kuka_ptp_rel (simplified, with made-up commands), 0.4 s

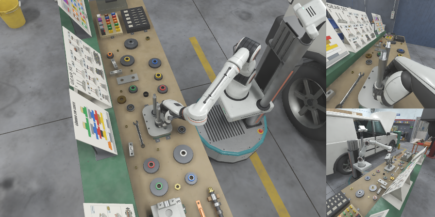R joints -35 19 89 -75 95 117, 656 185 892, 47 0 -88, 1 -100 0, 18, tips 23 39 177, 21 93 178, 9 64 89, -15 61 80, -31 59 72. Torso joints 286. Base. Camera 824 801 2060, -15 -50 -85, -96 28 1

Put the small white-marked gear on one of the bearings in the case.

PTP_REL {A1 0.02, A2 0.19, A3 0.68, A4 0.22, A5 -0.81, A6 0.97}
GRIP(20.5)
SET_thumb({thumb_x -0.6, thumb_y -16.4, thumb_z 3.3})
SET_index({index_x -2.5, index_y 16.0, index_z 3.0})
